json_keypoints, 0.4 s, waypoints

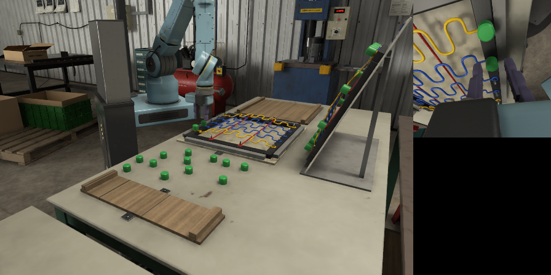R 108 -338 61, 0 0 -100, -51 86 0, 32. Base. Camera -365 -1263 375, 43 83 -36, 89 -46 0
{"arm": {"points": [108.4, -337.4, 180.8, 121.5, -360.3, 60.8, 94.9, -315.4, 60.7]}, "base": [0.0, 0.0, 0.000]}

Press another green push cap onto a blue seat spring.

{"arm": {"points": [-26.4, -433.9, 187.0, -13.4, -456.7, 67.1, -39.9, -411.7, 67.0]}}
